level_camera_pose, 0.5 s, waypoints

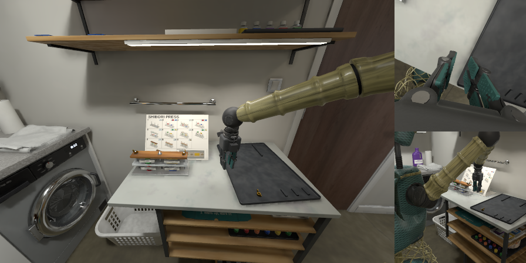R 143 407 510, -1 100 0, 98 1 18, 26. Base. Camera 539, 0 42 91, 100 0 0
R536602377499600500598501518026 B500500500

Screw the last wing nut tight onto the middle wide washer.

R572616361499600500574501567026
